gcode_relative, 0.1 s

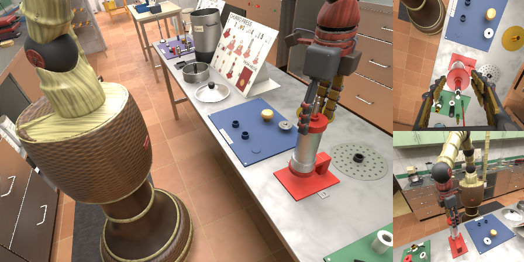R 716 -172 231, 0 0 -100, 73 68 1, 69. Base. Camera 518 -597 584, -14 75 -65, 99 6 -14

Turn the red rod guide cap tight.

G91 G1 X0.0 Y0.0 Z0.0 A0.3 B-0.2 C11.9 S68.9
